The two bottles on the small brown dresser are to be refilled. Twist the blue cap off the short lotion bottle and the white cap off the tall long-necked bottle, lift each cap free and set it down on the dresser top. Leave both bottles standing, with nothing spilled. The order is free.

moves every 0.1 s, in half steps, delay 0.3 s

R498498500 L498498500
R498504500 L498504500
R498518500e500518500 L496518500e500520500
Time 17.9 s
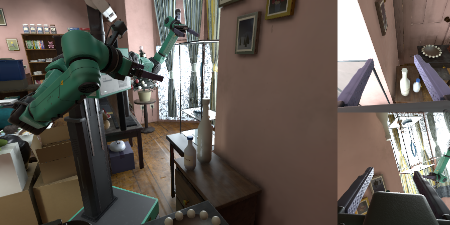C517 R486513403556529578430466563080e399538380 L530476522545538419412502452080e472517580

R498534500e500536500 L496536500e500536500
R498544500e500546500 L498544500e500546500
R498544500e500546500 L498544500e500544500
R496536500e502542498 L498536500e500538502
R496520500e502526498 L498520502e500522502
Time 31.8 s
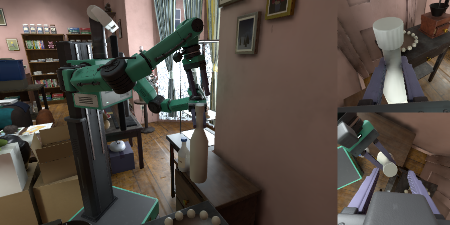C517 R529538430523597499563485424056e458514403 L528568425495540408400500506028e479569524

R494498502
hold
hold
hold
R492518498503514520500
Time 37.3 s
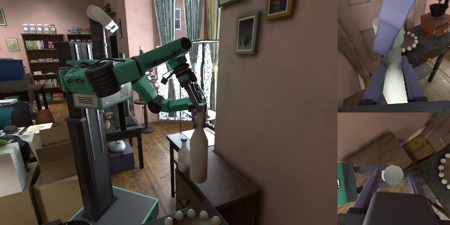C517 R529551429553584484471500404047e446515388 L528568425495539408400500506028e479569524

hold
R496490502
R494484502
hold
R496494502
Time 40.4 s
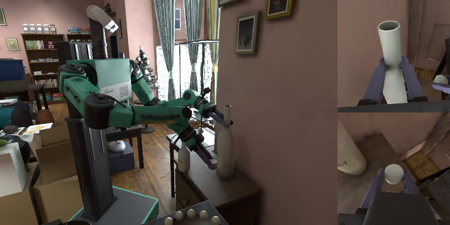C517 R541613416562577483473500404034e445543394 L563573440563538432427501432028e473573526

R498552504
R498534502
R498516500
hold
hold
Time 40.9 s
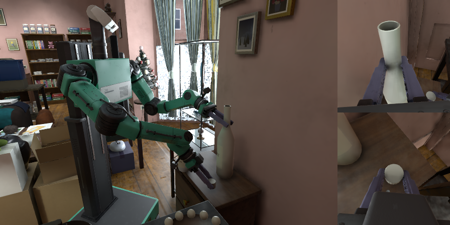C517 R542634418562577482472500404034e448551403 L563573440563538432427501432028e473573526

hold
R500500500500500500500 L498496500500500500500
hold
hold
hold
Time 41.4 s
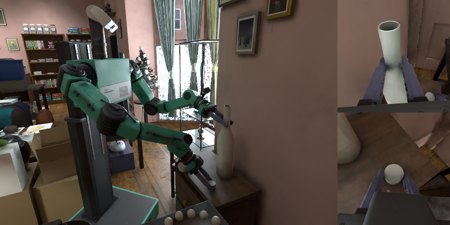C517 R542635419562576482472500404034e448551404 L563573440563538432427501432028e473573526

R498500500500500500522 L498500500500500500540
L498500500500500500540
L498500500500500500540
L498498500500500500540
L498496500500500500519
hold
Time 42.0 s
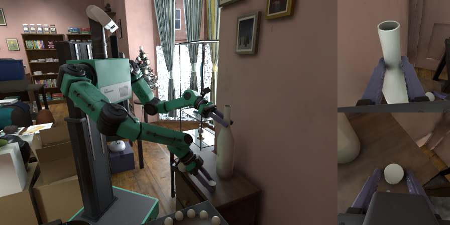C517 R542635419562576482472500404056e448551404 L563573440563538432427501432061e473573526

R498484500 L491494509
R496456500502502500500 L474486530500500502500
R490428505512508497500 L451478551
R479408513532520492500 L430478570502504504500
R467400522549532489500 L415494577506508508500
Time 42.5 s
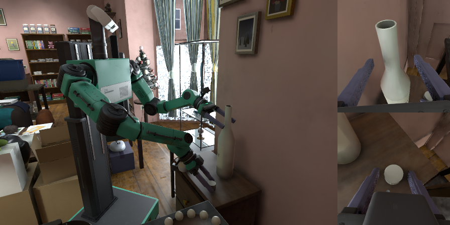C517 R542631418562577482472500404056e448549401 L561572442563539432427500432080e472574528

R462404526564538490500 L408532574511514513500e448502575
R460412527570542492500 L408564566513520519500e446494573
R460416527572544498500 L410578562517522521500e448486571
R462416526574542503500 L410580564519522521500e448480569
R465416524575542507500 L408580566519522521500e448474565
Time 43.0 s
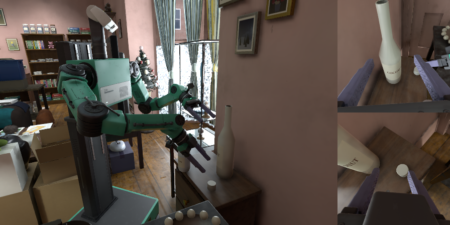C517 R533607424565576499448543426056e435544386 L539576461552549430421498439080e458575548

R471418522573542512500 L408582562519522517500e445472557
R477422521573540516500 L409584556515522513500e441472548
R483426519573540520500 L424582535504522504500
R487430515570542524500 L454568495485518489500
R491440511564548526500 L480552465473512478500
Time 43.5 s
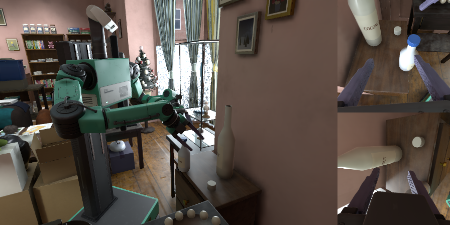C517 R525585430563574525425566492056e424541379 L514598477530566431411493455080e442568564

R496460504552558525500 L494538464473506478500
R498476500540566526500 L497524476479502483500
R500484500536570524500 L497510488
R502486498531570522500
R502488496529566518500
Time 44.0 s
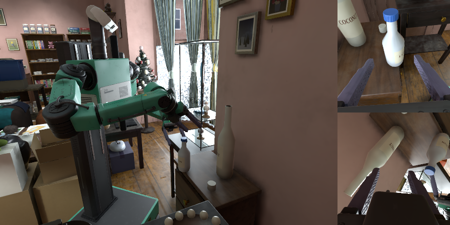C517 R523572431561572532427535559056e424540378 L508611472531548418406500465080e430571559

R500490496525558515500
R498492496521544511500
R498494500514530505500
R498496500506516502500
R498498500
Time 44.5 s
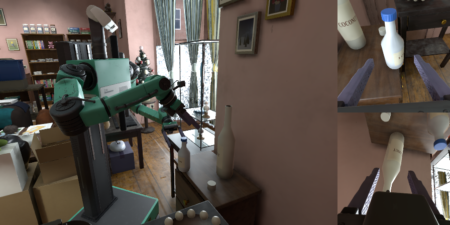C517 R524569431563576516468506595056e428539380 L508611471531547417406500465080e429571558

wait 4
R500500500
hold
hold
R498498502
hold
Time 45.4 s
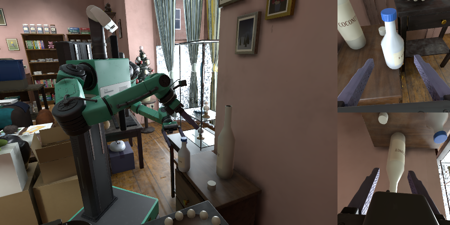C517 R524569430563576514475503597056e429539380 L508611471531547417406500465080e429571558

L500500500
L505506486
L512516467
L517526453
L521530443
L521530445
R498498500 L517526451
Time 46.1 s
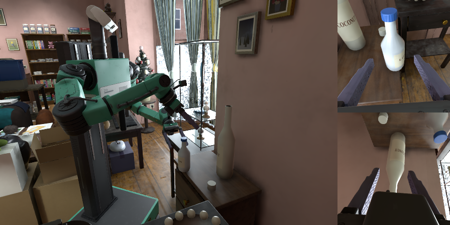C517 R524569431563576514475503597056e429539381 L510614466531547417406500465080e433574554

L512520461
L508514471500500500460
L503508486500500500460
L502502496500500498460
L498500500500500498490
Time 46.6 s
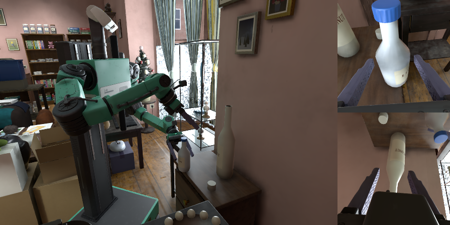C517 R524569430563576514475503597056e429539381 L516621453531547417406500465080e440579544

R500500500500500502500 L500500502500500500490
R498502506510512507500 L502488502500498500490
R497504514525528513500 L506472504500496500500e498498506
R495504520535544518500 L517470511500494500500e502498506
R496506526544556523500 L529480520e512498503
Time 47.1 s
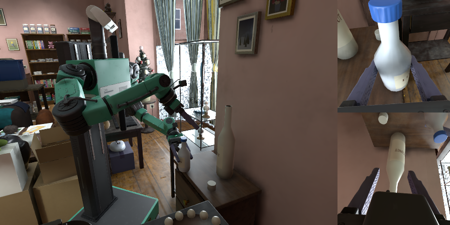C517 R524570430562577514476502597056e430539381 L516622452531547417406500465058e441579544

R496510528546564527500 L527490518498502500500e520498501
R496510528544568527500 L517498515500508500500
R494510528542570528500 L506498508500506498500
R494510528540572528500
R494508528538574528500
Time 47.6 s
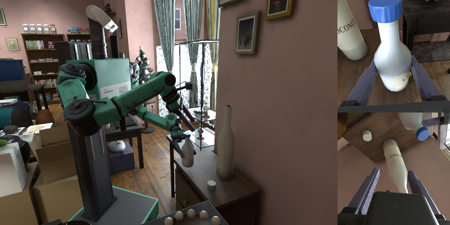C517 R523572437553584516526467591056e437543387 L522618455532547418407500464058e444578545

R494508530534576528500 L498498500
R496512536530576526500
R499514542526578524500 L498498500500502500500
R497514546522580525500
R497512546519580523500
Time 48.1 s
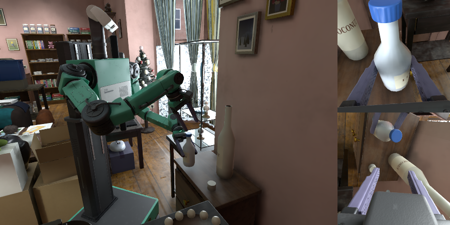C517 R522575445540591514583458537056e446546396 L522618456531547417406500465058e444578545

R497512544515576519500
R496512540513568517500
R498508532511554513500
R497506522507542510500
R497502512504524506500
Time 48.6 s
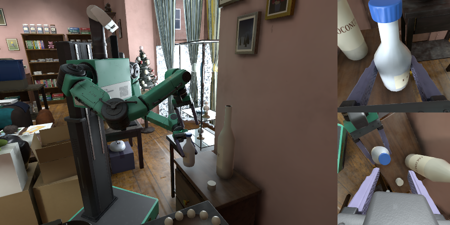C517 R522579457527596507591477464056e454547410 L522618456530547417406500466058e444578545

R496500504502508502500
hold
hold
hold
hold
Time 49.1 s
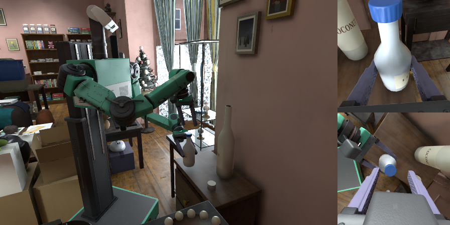C517 R522581461522597505579485441056e456547414 L522618456530547417406500466058e444578545

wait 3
R496516496497508516500
R492534494494512532500
R492542496494510532500
R492540498497508520500e515486523
R494532498499504510500
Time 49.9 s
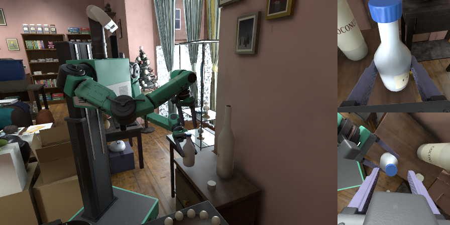C517 R521584460510599502578493438056e459545418 L522618456530547417406500466058e444578545

R496522498500502502460
R498512498500500498460
R498504498500500498460
R498498500500500500460
R496498500500500500490
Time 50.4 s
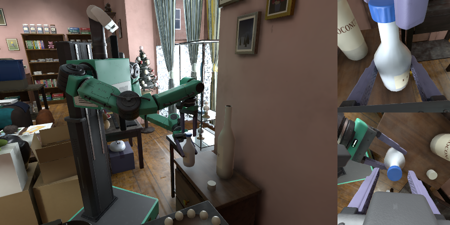C517 R520593460500600500576500435044e460544421 L522618456530547417406500466058e444578545

R498498500500500500490
R496498500500498500490
R498498500500482500500
R496498500500464500500
R496498500500442500500
R496498500500424500500
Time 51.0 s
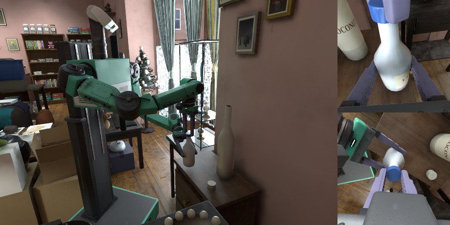C517 R521593460500600500577499437028e460544421 L522618456530547417406501466058e444578545

R498498498500406500500
R498498498500392500500
R498496500500386500500
R496496500500384500500
R496496500500382500500
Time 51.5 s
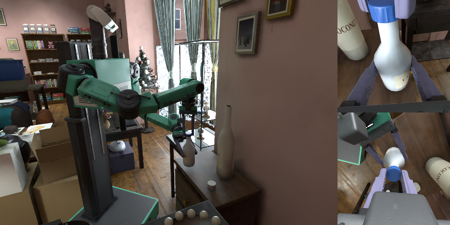C517 R520593460500600500600500499028e461541420 L522618456530547417406500466058e444578545

R498498500502384500500
R498498500502384500500
R498496500500384500500e502496500
R498496500500384500500
R496498500500384500500
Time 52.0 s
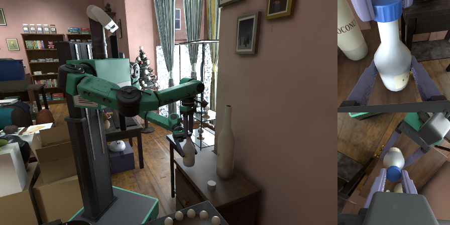C517 R520592460500600500548500588028e462538418 L522618456530547417406500466058e444578545

R496496500502384502500
R498498500500384502500
R498498500500382500500
R496496500500382500500
R496496500500384502500
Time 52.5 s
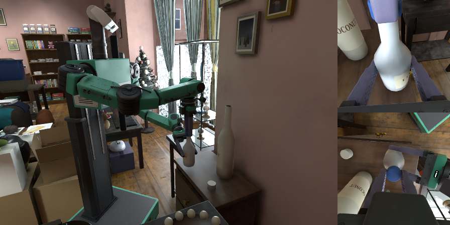C517 R520592460500600499445501583028e462536417 L522618456530547417406500466058e444578545

R496498500500384502500
R498498500500384502500
R498498500500384502500
R496496500500384500500e502498502
R496498500500384500500
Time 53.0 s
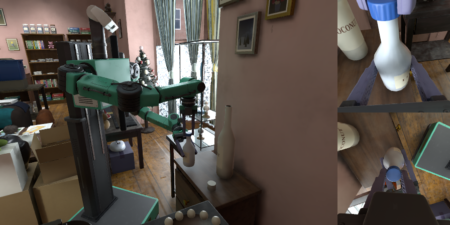C517 R520592460501600499401501489028e463533417 L522618456530547417406500466058e444578545

R496498500500384502500
R496498500500388502500
R498498500500408500500
R498498500500434500500
R498492498500466500500
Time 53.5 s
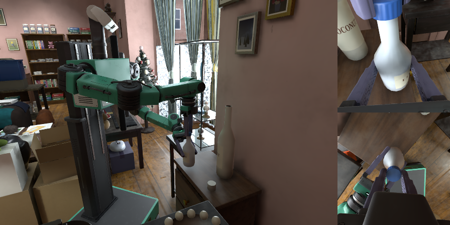C517 R520592460500600500462500407028e463532416 L522618456530547417406500466058e444578545

R496486498500488500500
R496488500
hold
hold
R498498498
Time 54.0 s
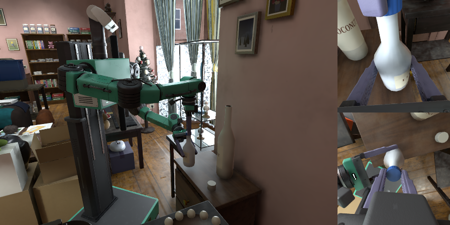C517 R520590460500600500503500400028e463530416 L522618456530547417406500466058e444578545

hold
hold
hold
R496498498
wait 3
R498486498
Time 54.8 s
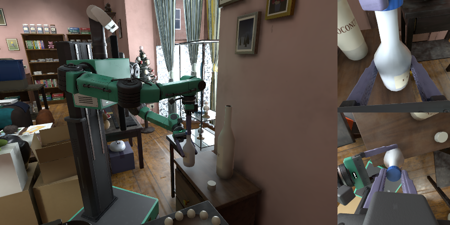C517 R520590460500600500503500400028e463530416 L522618456530547417406500466058e444578545

R498476498
R498472500
R498472500500500498500 L500498500500498500500
R500482496501502490500 L516496505500494500500
R502492492503504484500 L535496510500490500500
R503498488505504478500 L557496517500484500500
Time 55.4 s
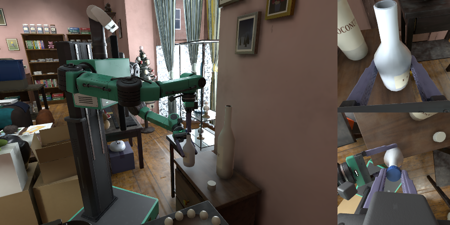C517 R520586460500600500503500400028e463528415 L522618456530547417406500466058e444578545

R505502488507504476500e475520455 L574498524500478500500
R507516484508506471500 L582496525500474498500
R507530482508506469500 L578498523500476498500
R501548480507504476500 L559506514500482500500
R497562482503502486500 L536516506502488500500
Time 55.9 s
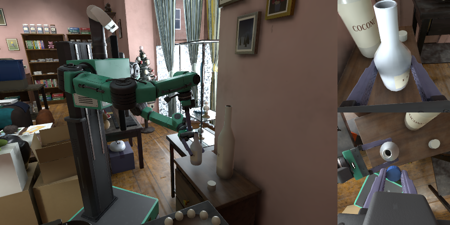C517 R522585457519598504500504400028e457532404 L536618460541547422412500453058e450579542

R495578488500500500500 L516522499
R494590492497498512500 L502520498
R494596496493498524500 L498510500
R494596498492500533500
R494596502494502534500 L496504502500500500500
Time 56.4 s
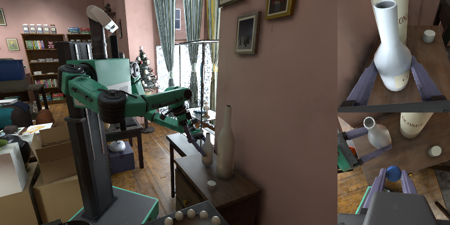C517 R522602453530595507498507400028e453540401 L548622463550547427418500443058e454579537

R496590502494500530500
R496576502495500518500 L496504500
R496562502498500508500
R498546500
R500528500
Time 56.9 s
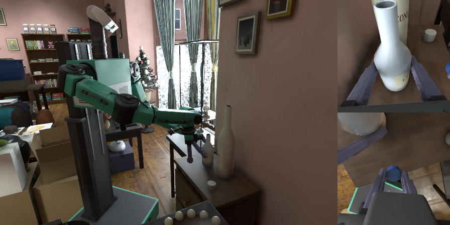C517 R522628453502600501497501400028e459546423 L548622463550547427418500443058e454579537

R498512500
hold
hold
R500500500 L500498500500500500500
hold
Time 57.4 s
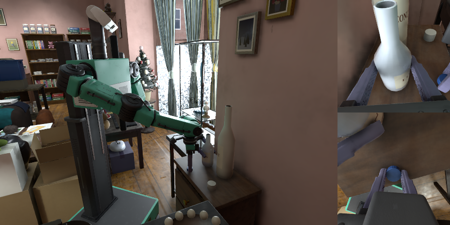C517 R521636453500600500497500400028e459548429 L548622463551546427418500443058e454579537

R500500500500500500500
hold
R498498500
hold
hold
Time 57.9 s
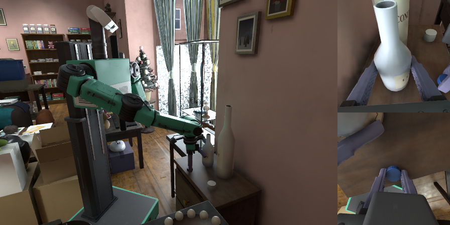C517 R521636453500600500497500400028e460547430 L548622463551547427418500443058e454579537

hold
hold
R498498500500500500528 L498498500500500500522
hold
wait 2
R498482498500500496500 L491492511
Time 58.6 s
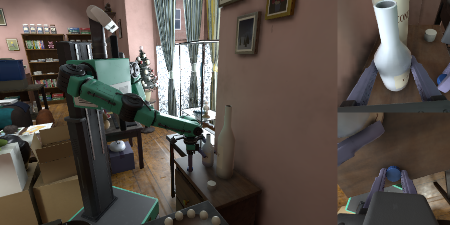C517 R522636453500600500497500400049e460547430 L548622463551547427418500443079e454579537

R496456498500500494500 L474482530
R496440496501500484500 L463472546
R498442498504500470500 L459466555
R498446498508500461500 L459462557502500500500
R498446498509500451500 L457462551508500506500
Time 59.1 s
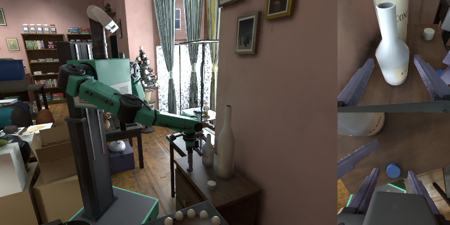C517 R522629453506600500497500400056e458546419 L544619469551547428418500443080e449578544

R498442500509500443500 L455462545517500513500e486470561
R496442502509500443500 L462466534521500515500
R498444502509500449500 L471476522521502515500
R498454502508498459500e458508465 L485488511515502511500
R498464502506498468500 L494494504
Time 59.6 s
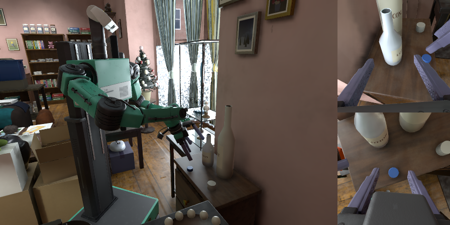C517 R522614453550586507499509400056e446543395 L533609481547557433418500442080e443572559

R498478500503500480500 L498498500502500500500
R498490500 L498498500
R498496500500500498500
hold
hold
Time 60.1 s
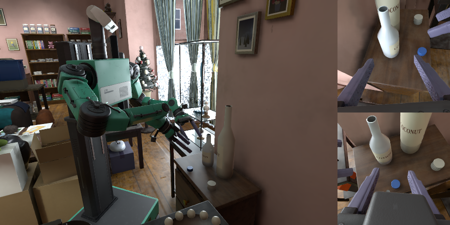C517 R521606453570571511502513401056e439545389 L531608483544564437418500443080e445571561

R498500500
hold
hold
hold
hold
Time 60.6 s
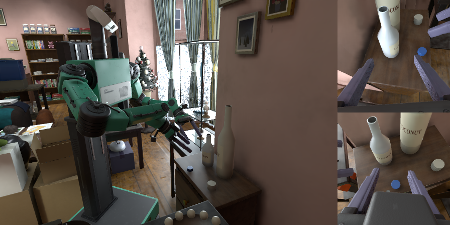C517 R521606453570571511503513401056e439545389 L531608483544564437418500443080e445570561

hold
hold
hold
hold
hold
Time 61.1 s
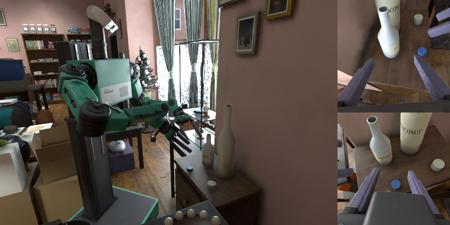C517 R521606453570571511503513401056e439545389 L531608483544564437418500443080e445570561

done
